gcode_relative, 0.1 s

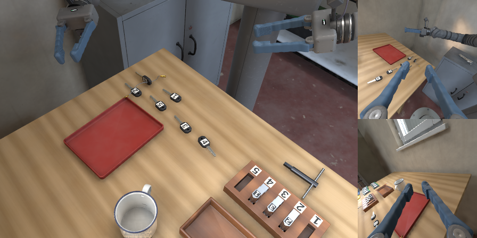R 568 -427 1083, 94 31 -11, 29 -94 -19, 24. L 401 10 1133, 10 -94 -33, -99 -14 8, 43. Camera 1046 7 1586, -59 -17 -78, -32 95 3

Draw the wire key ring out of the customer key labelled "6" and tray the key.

T1 G91 G1 X6.3 Y6.7 Z-3.6 A-0.3 B0.5 C1.4 S24.0
T2 G91 G1 X3.0 Y-14.1 Z-3.3 A1.9 B1.2 C3.1 S20.1
